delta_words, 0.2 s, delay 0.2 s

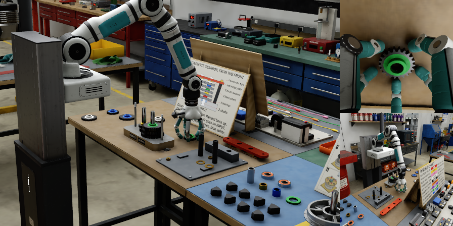R 106 810 2188, 0 100 0, 26 0 97, 66, tips 0 -41 146, 40 -13 146, 25 33 147, -24 33 147, -39 -13 146. Base. Camera 817, 0 31 95, 100 -2 0

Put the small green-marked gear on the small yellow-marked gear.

R left 1 down 2 close 2t500501500i499500500m498499500r501499500l501500500 B500500500
